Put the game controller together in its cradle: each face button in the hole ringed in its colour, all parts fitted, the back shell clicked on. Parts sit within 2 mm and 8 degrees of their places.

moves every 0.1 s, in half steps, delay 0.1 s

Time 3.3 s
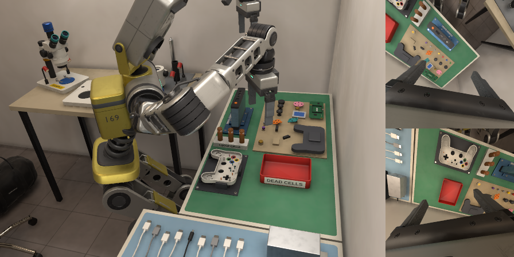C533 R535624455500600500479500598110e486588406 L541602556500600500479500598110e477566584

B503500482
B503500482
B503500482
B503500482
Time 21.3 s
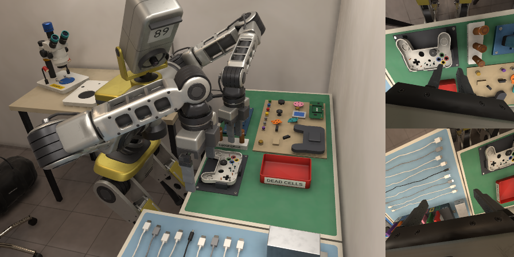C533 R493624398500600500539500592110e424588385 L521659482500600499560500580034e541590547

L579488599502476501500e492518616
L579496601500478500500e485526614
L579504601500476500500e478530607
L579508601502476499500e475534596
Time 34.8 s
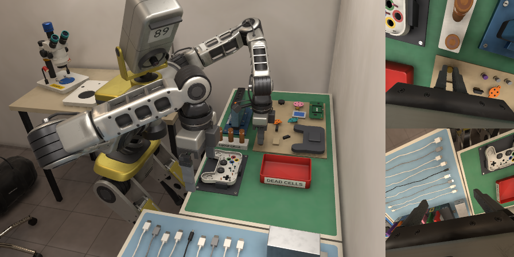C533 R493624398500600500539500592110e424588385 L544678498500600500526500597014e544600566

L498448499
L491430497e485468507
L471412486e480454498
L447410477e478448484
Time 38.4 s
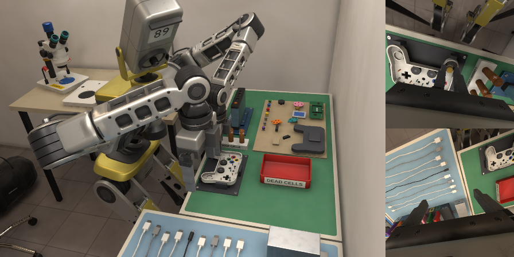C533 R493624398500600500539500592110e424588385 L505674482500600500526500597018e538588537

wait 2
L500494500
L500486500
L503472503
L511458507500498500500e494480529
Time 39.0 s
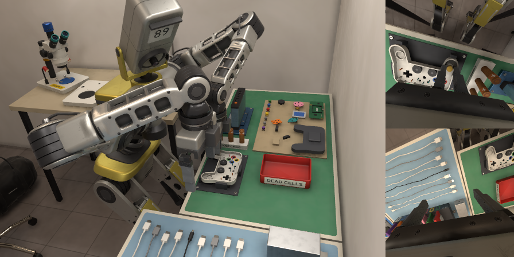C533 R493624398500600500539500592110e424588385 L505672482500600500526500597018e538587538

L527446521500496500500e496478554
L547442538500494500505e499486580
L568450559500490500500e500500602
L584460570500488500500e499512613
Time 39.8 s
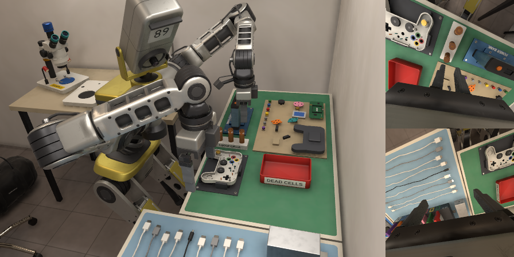C533 R493624398500600500539500592110e424588385 L532655504499600499513501599023e537588573

L599504578502486499500e484536570
L600508580502486499500e485536559
L600512580501486498500e486536548
L600518580501486498500e487532540
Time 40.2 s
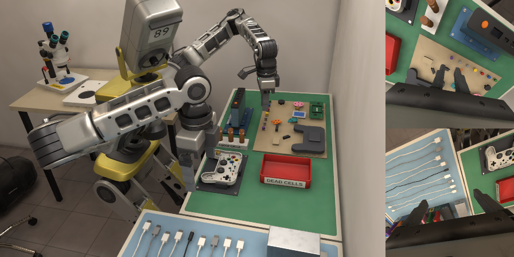C533 R493624398500600500539500592110e424588385 L553656521499600499503501600023e533596589

L597522579502486499500e492530528
L597526579502486499500e497526518
L597532577501486498500e501524510
L594538574501488498500e505520503
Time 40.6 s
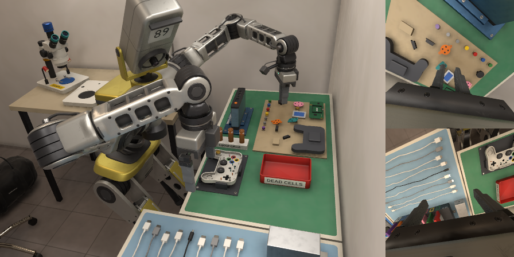C533 R493624398500600500539500592110e424588385 L573661537499600499492501600023e531603596

L578542564502490499500
L560542546502492499500
L538538528501494498500
L521534514
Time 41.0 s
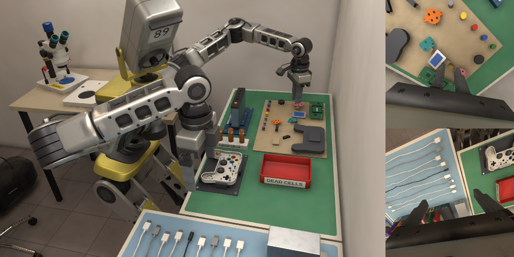C533 R493624398500600500539500592110e424588385 L588669549499600500485500599023e533607596

L511524507
L502514501
L500506500
hold
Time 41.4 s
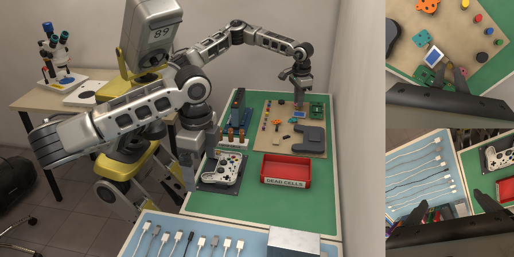C533 R493624398500600500539500592110e424588385 L590674551500600500485500599023e534609595

hold
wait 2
L499506498
L498510499
L498514499
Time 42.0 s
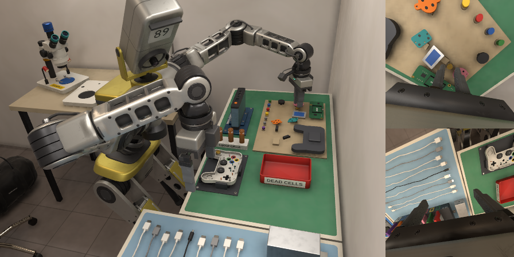C533 R493624398500600500539500592110e424588385 L590675551500600500485500599023e534609595

L500514500
L500514500
L500510500
L500506500
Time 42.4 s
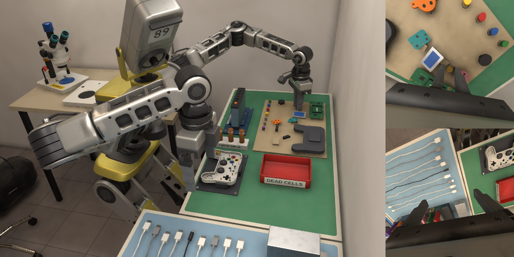C533 R493624398500600500539500592110e424588385 L589677551500600500485500599023e534610595

L500504500
hold
hold
L500500500500498500492
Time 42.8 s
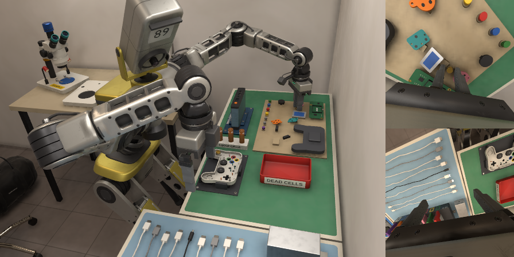C533 R493624398500600500539500592110e424588385 L589678551500600500485500599023e534610595

hold
L500500500500500500500
L500500500500500500496
hold
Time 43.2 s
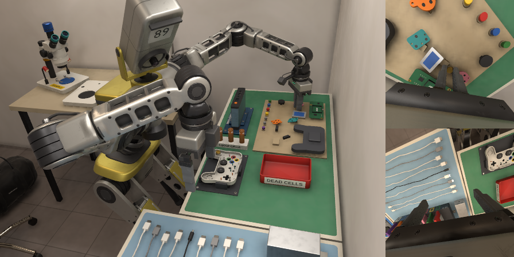C533 R493624398500600500539500592110e424588385 L589678551500600500484500599014e534610595

hold
hold
L500486500
L499470498
L491452490
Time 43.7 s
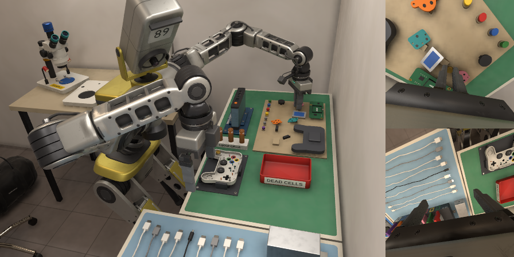C533 R493624398500600500539500592110e424588385 L589676551500600500484500599014e534610595

L478442475
L453442450
L429448426
L417460413
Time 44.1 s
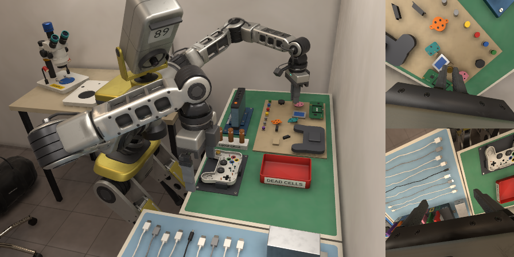C533 R493624398500600500539500592110e424588385 L582665543500600500484500599014e533607596

L413470407e508472477
L410478406e512466465
L410482406e514464456
L410486406e517466447
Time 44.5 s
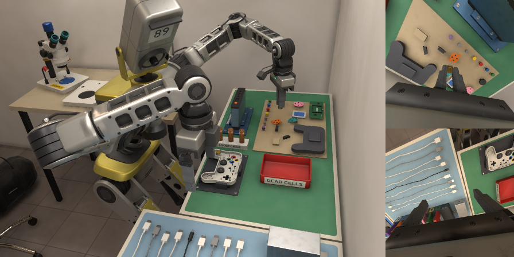C533 R493624398500600500539500592110e424588385 L564659524501600500484500599014e534601591

L412490406e518466436
L410492406e518464428
L410494406e515466418
L410496406e512466409
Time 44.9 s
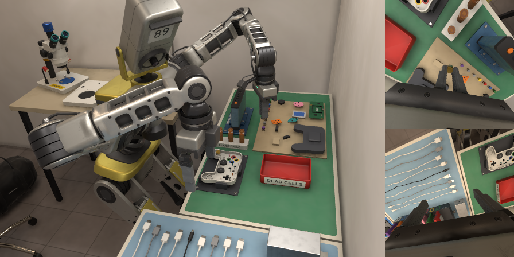C533 R493624398500600500539500592110e424588385 L545656504500600501484500599014e538593577

L412500406e507470400
L410502404e501474393
L410504404e491478390
L412508406e484482386
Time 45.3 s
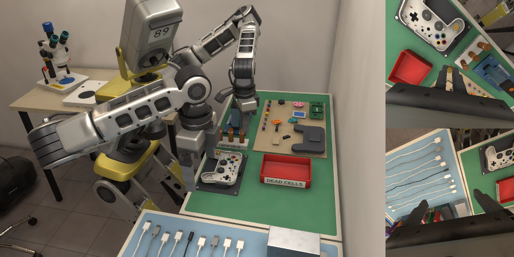C533 R493624398500600500539500592110e424588385 L525656484500600501484499599014e539586556

L412512406e477490386
L412518406e469498384
L415524409e462506390
L430530423e465512406
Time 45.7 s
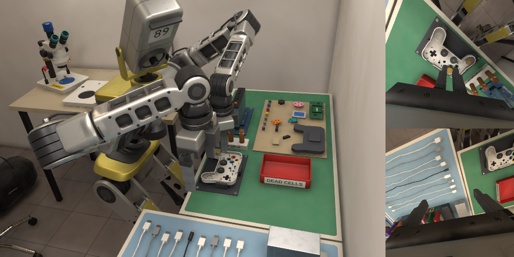C533 R493624398500600500539500592110e424588385 L506659464500600501484499599014e534584531

L446534441
L468536464
L483534480
L495524491
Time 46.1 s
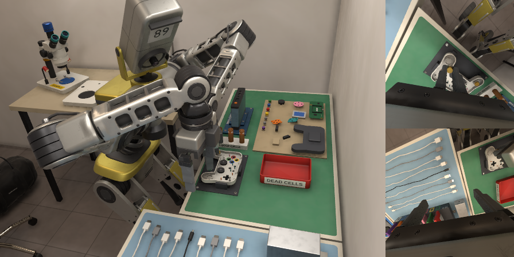C533 R492624398500600500539500592110e424588385 L496667454500600500484500599014e527587514

L499514498
hold
hold
hold
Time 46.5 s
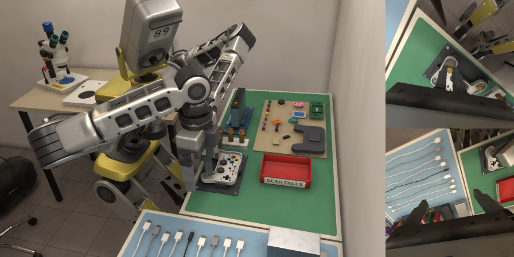C533 R493624398500600500539500592110e424588385 L496669453500600500484500599014e527588512

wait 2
L502506499
L502512499
L500516500
L500516500
L500514500
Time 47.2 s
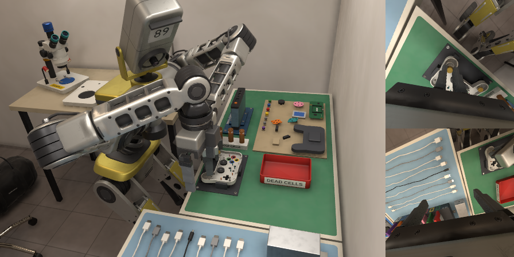C533 R493624398500600500539500592110e424588385 L496671453500600500484500599014e528589512

L500510500
L498506501
hold
L500502500
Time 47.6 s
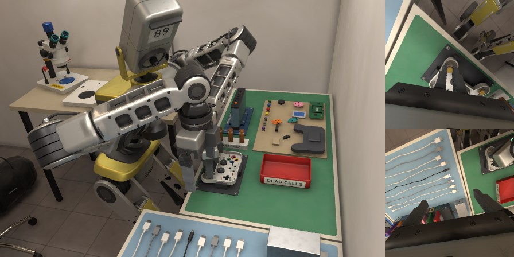C533 R493624398500600500539500592110e424588385 L496674453500600500484500599014e528590511

hold
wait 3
L500500500500500500490
hold
L500502500500500500510
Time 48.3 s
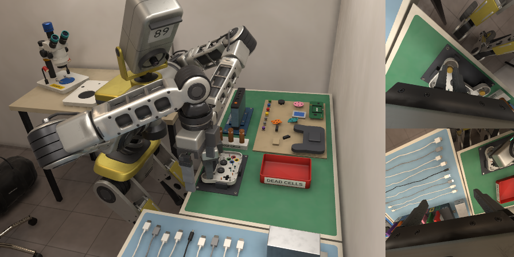C533 R493624398500600500539500592110e424588385 L496674453500600500484500599014e528590511

L500502500500500500504
L500500500
hold
L500498500
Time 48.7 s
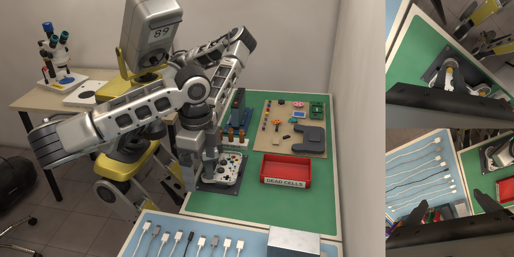C533 R493624398500600500539500592110e424588385 L496674453500600500484500599017e528591511

L500494500
L501486502
L506472506500498500500
L512462517500496500500
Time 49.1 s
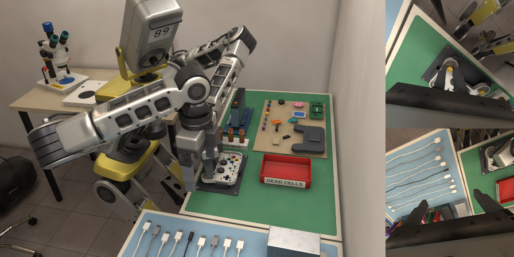C533 R493624398500600500539500592110e424588385 L496673453500600500484500599017e528590512

L526458538500490500500
L544460560500484500521e521468575
L559464582500478500500e526468597
L567472596500474500500e526476613
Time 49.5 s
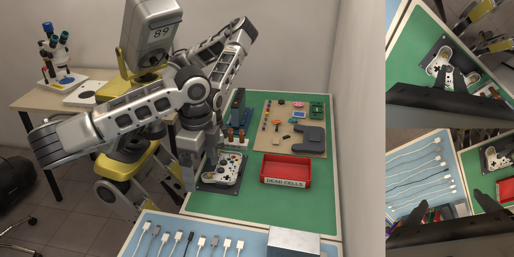C533 R493624398500600500539500592110e424588385 L502664461500600500477500597017e531585522

L571478602501472502500e522486621
L571482602502472501500
L572488604502472499500
L574492605502472499500
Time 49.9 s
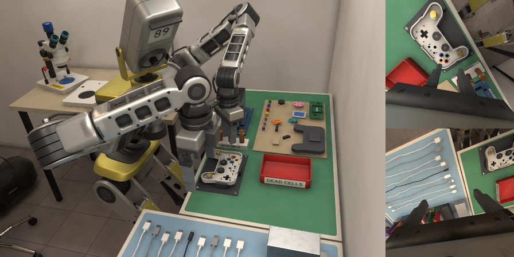C533 R493624398500600500539500592110e424588385 L518659484500600500456500590038e536582554

L574494605502472499500e491518622
L573496603502472499500e483524616
L573498603502472499500e478532611
L576502604502472499500e473540604
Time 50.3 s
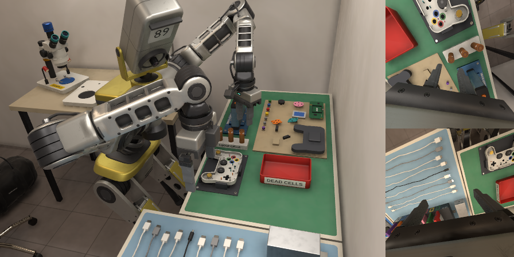C533 R493624398500600500539500592110e424588385 L532658503500600499441500580038e535586574

L576504604502472499500e472550599
L576506604502472499500e473564590
L576508604502472499500e472568578
L577512606502470499500e470568566
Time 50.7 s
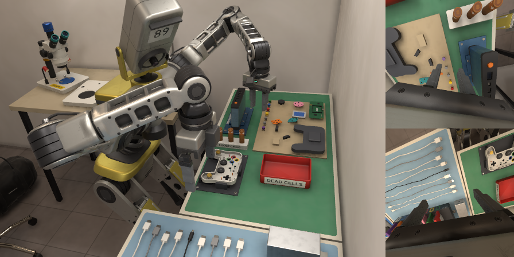C533 R493624398500600500539500592110e424588385 L549658528499600499424500565038e527600599

L575516607502470499500
L574520605504472499500
L573526603504472499500
L572530599502474499500
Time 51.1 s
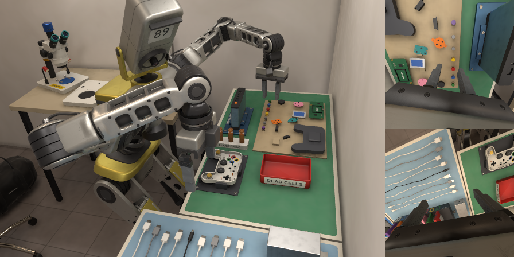C533 R493624398500600500539500592110e424588385 L562661547499600499413500549038e522609607

L561536584502478499500
L547540565502482499500
L529538541
L515534523501494498500
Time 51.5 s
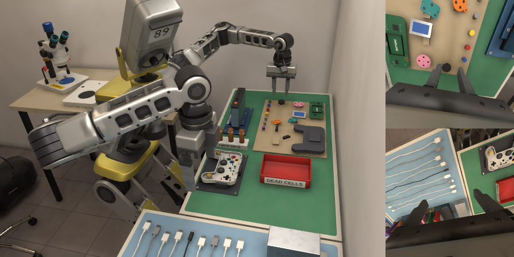C533 R493624398500600500539500592110e424588385 L575669565499600499406499534038e520615611

L507524508
L502514501
hold
hold
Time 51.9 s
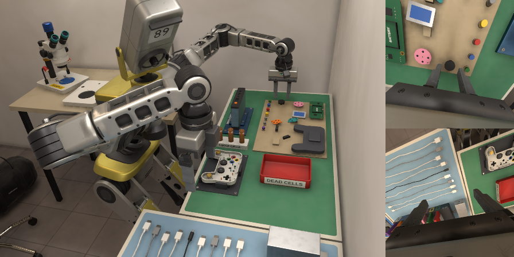C533 R493624398500600500539500592110e424588385 L577674568500600500405500532038e519616611

hold
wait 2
L500506500
L501512502
L501514502
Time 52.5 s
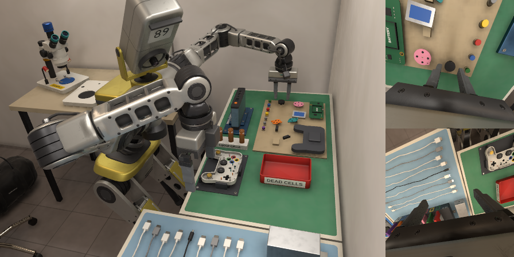C533 R493624398500600500539500592110e424588385 L577675567500600500405500532038e519616611

L500514500
L500514500
L500512500e504510499
hold
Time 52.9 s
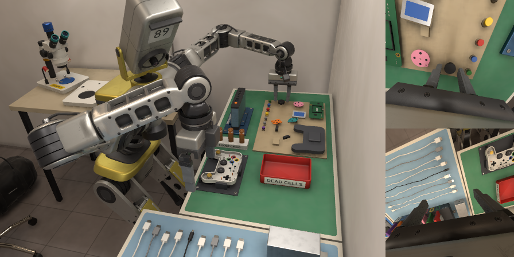C533 R493624398500600500539500592110e424588385 L577678568500600500405500532038e520617611

L500502500
hold
L500500500500502500490
hold
hold
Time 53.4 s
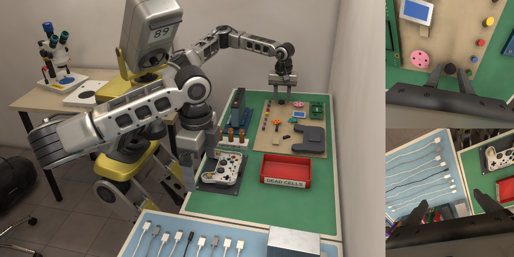C533 R493624398500600500539500592110e424588385 L577678568500600500405500532030e520618611

hold
L500500500500500500495
hold
hold
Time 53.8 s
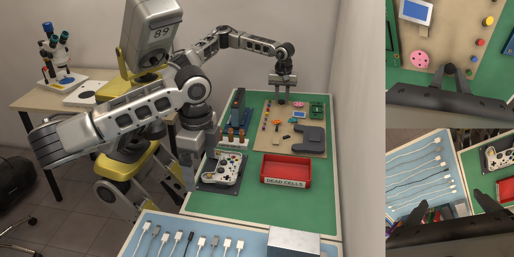C533 R493624398500600500539500592110e424588385 L577678568500600500405500533027e520618611

hold
L500488500
L499472498500498500500
L491454486500494500500
L482444468500488500500
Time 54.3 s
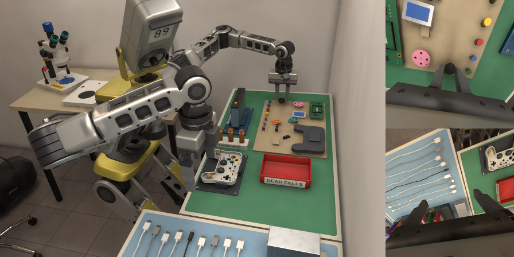C533 R493624398500600500539500592110e424588385 L577676568500600500405500532027e520618611

L464444438500476500500
L448452411501466502500
L439464397501460502500
L438472394500458500500e533462463
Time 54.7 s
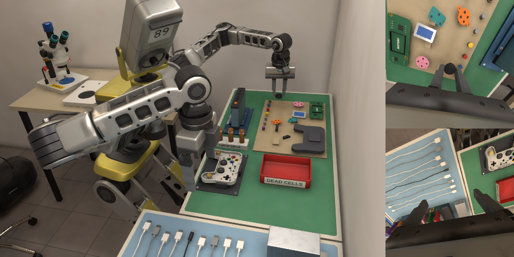C533 R493624398500600500539500592110e424588385 L570664555500600500401500516027e522614609

L437478392500458500500e536456453
L437480390498456501500e539456444
L435486390498456501500e539454436
L435488390498456501500e539452423
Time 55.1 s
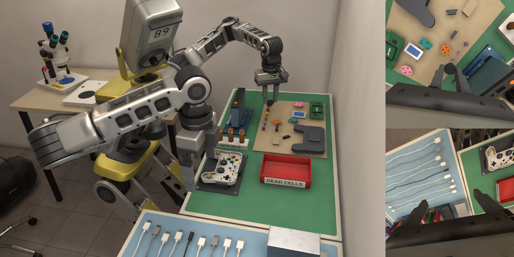C533 R493624398500600500539500592110e424588385 L557659533500600501401501486027e529606599

L437492390498456501500e538452411
L437494390498456501500e533454402
L437496390498456501500e526456394
L436498388498456501500e520460387
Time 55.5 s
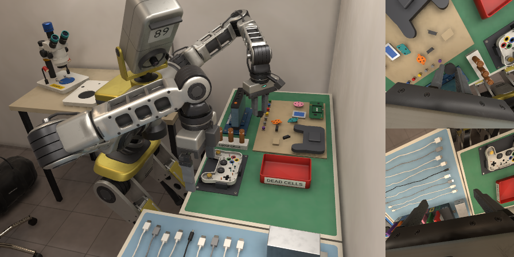C533 R493624398500600500539500592110e424588385 L543657509501600501411501455027e537595581

L436500388498456501500e510462382
L436504388498456501500e500468379
L437508390498456501500e492476377
L437512390498458501500e481482378
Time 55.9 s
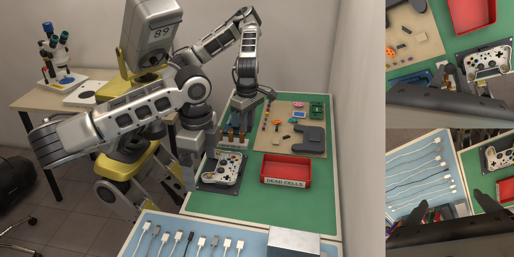C533 R493624398500600500539500592110e424588385 L529657486500600501429501430027e539587555

L439518389498458501500e473490379
L440522393498458501500
L450528411498464501500
L462532432498472501500
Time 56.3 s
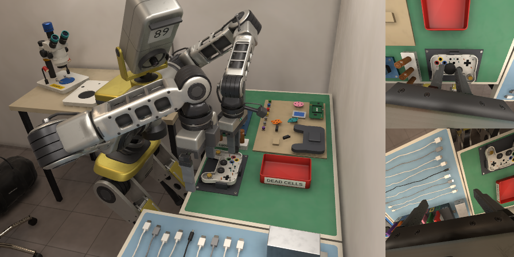C533 R493624398500600500539500592110e424588385 L515661463500600501454501411027e534585529

L478534456498482501500
L489532476
L497524490
L499514498500498500500
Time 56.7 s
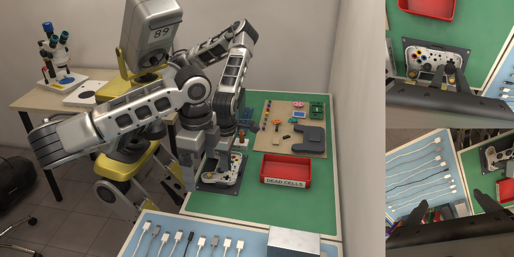C533 R493624398500600500539500592110e424588385 L509668453500600500467500406027e530588517

L500506500
hold
hold
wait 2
L500506500
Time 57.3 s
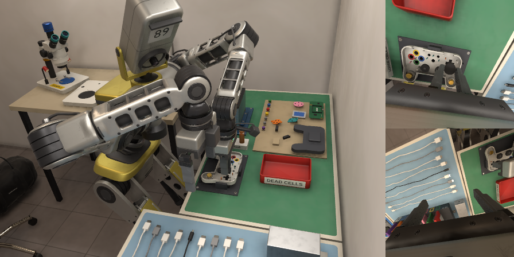C533 R493624398500600500539500592110e424588385 L509670453500600500468500405027e530589517

L500514500
L500520500500502500500
L500520500
L500518500
